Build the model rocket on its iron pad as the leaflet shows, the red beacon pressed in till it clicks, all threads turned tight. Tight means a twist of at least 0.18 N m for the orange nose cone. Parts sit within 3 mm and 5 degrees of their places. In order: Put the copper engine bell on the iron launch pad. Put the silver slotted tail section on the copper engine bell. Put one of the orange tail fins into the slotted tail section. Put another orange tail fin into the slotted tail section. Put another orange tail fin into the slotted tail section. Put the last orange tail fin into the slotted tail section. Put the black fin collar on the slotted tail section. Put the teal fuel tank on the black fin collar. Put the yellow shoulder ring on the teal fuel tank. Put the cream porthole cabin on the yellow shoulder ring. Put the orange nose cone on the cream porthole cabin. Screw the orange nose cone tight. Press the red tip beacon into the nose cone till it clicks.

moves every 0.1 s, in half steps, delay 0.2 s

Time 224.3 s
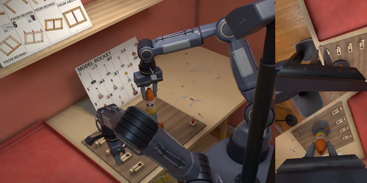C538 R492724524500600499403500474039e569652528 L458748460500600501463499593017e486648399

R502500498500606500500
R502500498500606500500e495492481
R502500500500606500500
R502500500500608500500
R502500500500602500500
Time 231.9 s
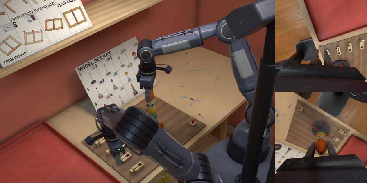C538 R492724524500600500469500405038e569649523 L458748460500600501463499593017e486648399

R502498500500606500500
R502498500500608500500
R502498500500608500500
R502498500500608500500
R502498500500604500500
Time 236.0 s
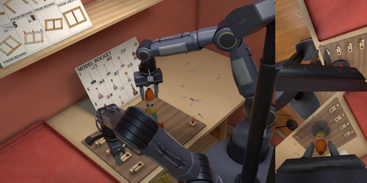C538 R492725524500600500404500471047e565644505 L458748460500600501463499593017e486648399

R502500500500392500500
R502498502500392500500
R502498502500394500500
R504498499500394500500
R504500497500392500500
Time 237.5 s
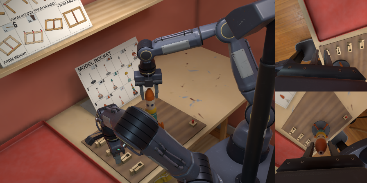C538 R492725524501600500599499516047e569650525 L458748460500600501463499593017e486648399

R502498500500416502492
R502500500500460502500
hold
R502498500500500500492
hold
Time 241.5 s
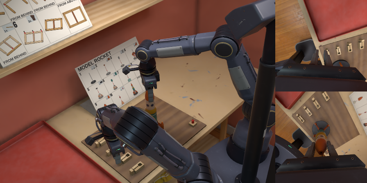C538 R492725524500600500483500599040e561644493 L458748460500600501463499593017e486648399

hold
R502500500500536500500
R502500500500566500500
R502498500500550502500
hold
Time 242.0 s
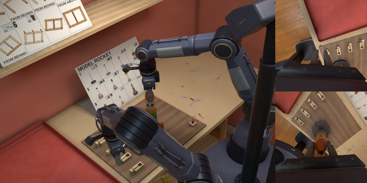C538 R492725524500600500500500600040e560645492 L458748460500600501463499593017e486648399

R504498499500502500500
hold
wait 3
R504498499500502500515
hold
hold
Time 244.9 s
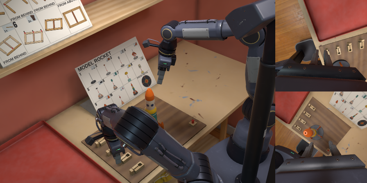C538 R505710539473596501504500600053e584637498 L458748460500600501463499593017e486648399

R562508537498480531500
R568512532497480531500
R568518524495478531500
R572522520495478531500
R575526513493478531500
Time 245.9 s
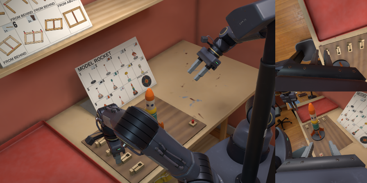C538 R542720552428564473465501594053e615640509 L458748460500600501463499593017e485648399

R534512499496490511500e452506531
R512502498e482504513 L506500501500498500500
R502498498500498500500e497502505 L530506514502488498500
L555512532501478496500
L574518546503470493500
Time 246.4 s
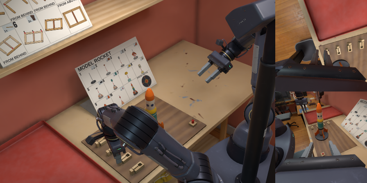C538 R552724553423553463457500590053e603641517 L459748461500600501462499592017e485648399

L582520550505466493500
L584520550505466493500
L587520552505464493500
L587522552505464493500e471514547
L587522554505464493500
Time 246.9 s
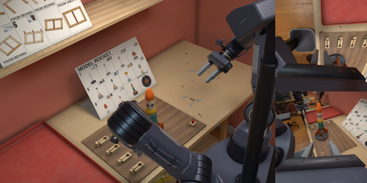C538 R552724553424553463456500590053e603641517 L479753474505600505437499578017e481650406

L583520554507464495500
L583520556507464495500
L576520560507464495500
L572520562507464495503
L571520568508464497500
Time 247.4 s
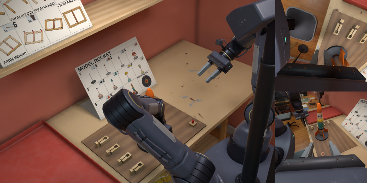C538 R552724553424553463456500590053e603641517 L500759487507599511417499555017e476652423

L567520571510464497505
L561520572510464497500e536510590
L558518574508464497500
L554520579508464499500
L553520581510466499505
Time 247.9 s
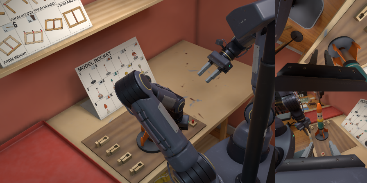C538 R552724553424553463456500590053e603641517 L520766508504598521402500522022e482654448

L554520581510464499500
L552518579510464501500
L553520581510464501500
L550518579508466501504e570532562
L543516568507470503500e560534552
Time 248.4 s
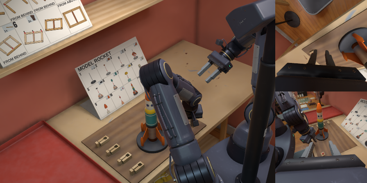C538 R552724553424553463456500590053e603641517 L534771531497596529401500489027e500658470

L534512554506474501500e552528539
L521506529506484501500e532516522
L505500507e509504507
hold
hold
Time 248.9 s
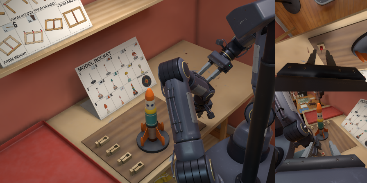C538 R552724553424553463456500590053e603641517 L544775545488594532406499467031e515666482

hold
L500498498
R499498496 L498498498
R497500494 L495498497
hold
R499498496
hold
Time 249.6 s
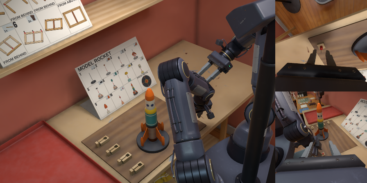C538 R552724553424553463456500590053e603641517 L543775545489594532405500468031e515665482

hold
L497526509
L495552519500500498491
L495552519
L494534513
L497516505
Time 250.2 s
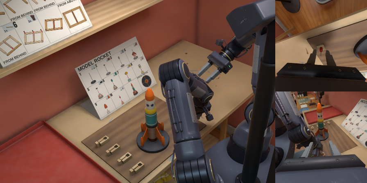C538 R552724553424553463456500590053e603641517 L543781547489594532405500468031e516669485

hold
hold
L499498496500502500478
hold
hold
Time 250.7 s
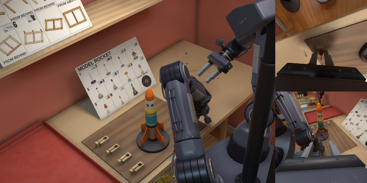C538 R552724553424553463456500590053e603641516 L542786549489594532405500468022e516673488

hold
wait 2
L497468494
L490436489500498502500
L469414484
L451408481
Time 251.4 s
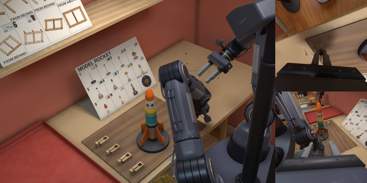C538 R552725553424553463456500590053e603641517 L541781549490594532405500468012e515672487

L442406480
L440406479
L442404478
L442406478e452470432
L442408480500500500500
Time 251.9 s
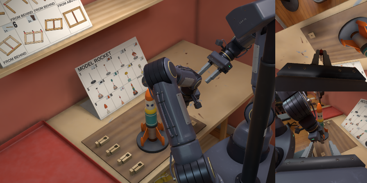C538 R552724553424553463456500590053e603641517 L528756544489594532405500468012e504658471

L440406481
L442406480
L442406478
L440404479
L442408476
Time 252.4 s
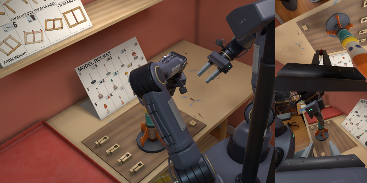C538 R552724553424553463456500590053e603641516 L512731539489594532405500468012e493650453

L439410469
L439420458
L448446447
L461474443
L480492462
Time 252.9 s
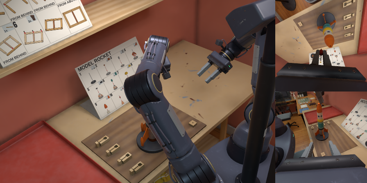C538 R552724553424553463456500590053e603641516 L496708531489594532405500468012e490646436

L494496485
hold
hold
hold
hold
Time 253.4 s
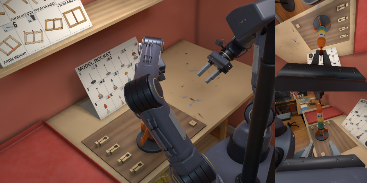C538 R552724553424553463456500590053e603641516 L492706525489594532405500468012e491644428

hold
L502500498
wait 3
L500504500
L498508502
L498508500
L500506498
L500504498
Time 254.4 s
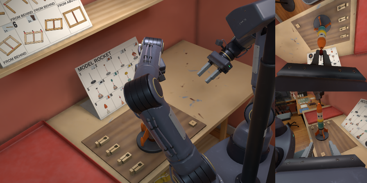C538 R552724553424553463456500590053e603641516 L492708525489594532405500468012e490644429

L500504498
L500504498
L502504498
L501504496
hold
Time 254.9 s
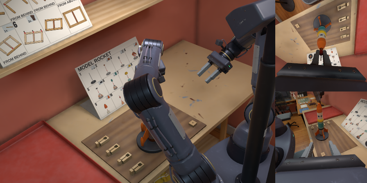C538 R552724553424553463456500590053e603641516 L492709525489594532405500468012e490644429

hold
L500498498
hold
L500504498
L502510498
L502512498
L500508498
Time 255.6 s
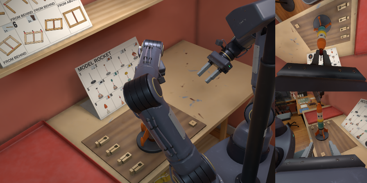C538 R552724553424553463456500590053e603641516 L492710525489594532405500468012e490644429

L499512496
L499516496
L499518496498500498500
L500518498
hold
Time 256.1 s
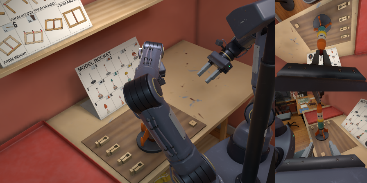C538 R552724553424553463456500590053e603641517 L492711525489594533405500468012e490644429

hold
L500512498
L499504496
L500500498
L500496498
L500494498
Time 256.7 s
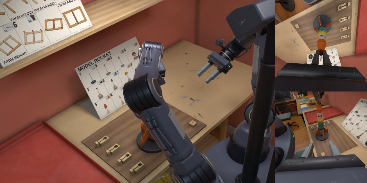C538 R552725553424553463456500590053e603641517 L492711525489594532405500468012e490644429

hold
hold
L500494498502500500524
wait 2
L501496496
hold
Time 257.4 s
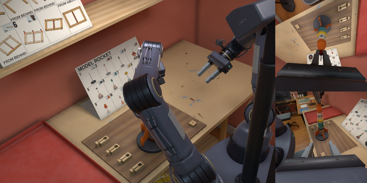C538 R552724553424553463456500590053e603641516 L492711525490594532405501468016e490645429

hold
hold
hold
L504472489
L505446477500500500504
L502438461
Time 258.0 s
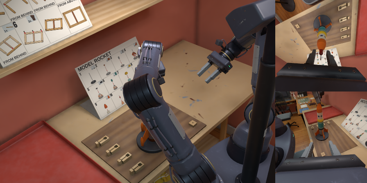C538 R552724553424553463456500590053e603641516 L492710525490594532405501468036e490644429

L496444446500500500514
L485464427
L477480412500500500510
L474490409
L475492411498500500506
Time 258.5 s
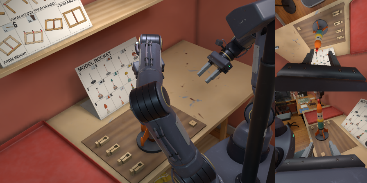C538 R552724553424553463456500590053e603641516 L490697511490594533405501468057e495642416

L476492421
L481494438
L488496463
hold
hold
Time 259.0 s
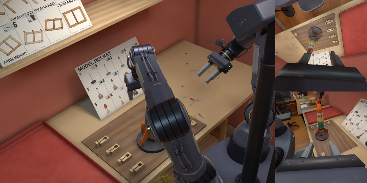C538 R552724553424553463456500590053e603641517 L484695491490594532405500468066e506641397

hold
L502500498
hold
hold
hold
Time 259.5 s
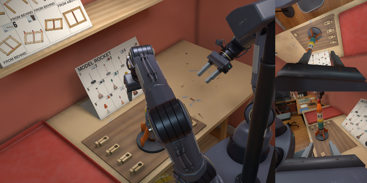C538 R552724553424553463456500590053e603641517 L484695491490594532405500468066e507641396

hold
hold
hold
hold
hold
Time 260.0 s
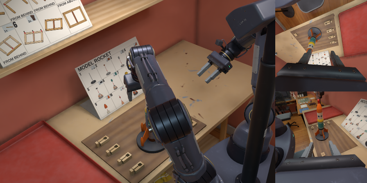C538 R552724553424553463456500590053e603641517 L484695491490594532405500468066e507641396

done
